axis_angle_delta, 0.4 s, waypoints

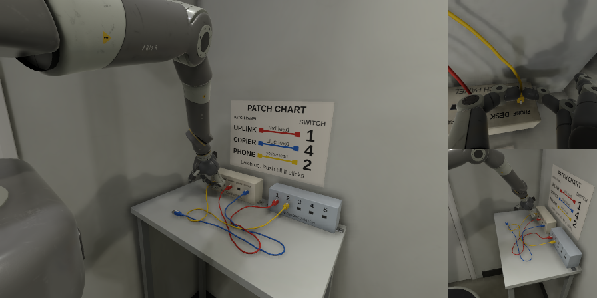R 760 361 46, 42 19 -89, -7 98 17, 2, tips 0 -15 156, 30 107 170, 0 10 158, -30 106 170. Camera 126 -241 421, 75 62 -23, 64 -77 1

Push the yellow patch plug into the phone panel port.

position: 0.6 -0.1 0.4; rotation: 0.11 -0.95 -0.30 0.5; gripper: 0.5; thumb: 0.0 -0.2 0.1; index: 0.0 0.5 -0.4; middle: 0.0 0.3 0.1; ring: 0.0 0.5 -0.3
